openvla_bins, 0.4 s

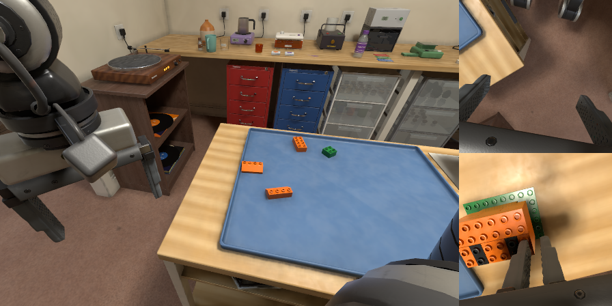R 730 153 363, 0 78 62, 96 18 -23, 14. L -158 71 276, 0 78 62, -84 34 -43, 110. Base. Camera 1225, 0 -78 -62

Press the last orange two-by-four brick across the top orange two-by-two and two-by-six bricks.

128 125 126 128 128 128 33 128 128 128 128 128 128 255 128 128 128
